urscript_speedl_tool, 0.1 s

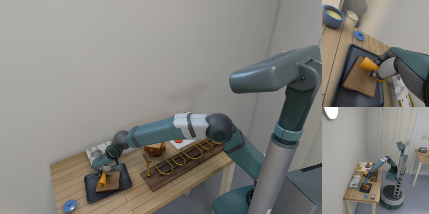R -280 686 587, 1 100 8, -100 0 6, 5, tips 15 36 125, 22 57 126, 4 56 126. Camera 731, -2 50 86, 100 4 0

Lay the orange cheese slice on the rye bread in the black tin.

speedl(in_tool([0.000, 0.001, -0.006, 0.00, 0.00, 0.00]), a=5)
rq_move(24)
set_thumb([0.004, -0.141, -0.017])
set_index([0.001, 0.139, -0.022])
set_middle([0.001, 0.144, -0.017])
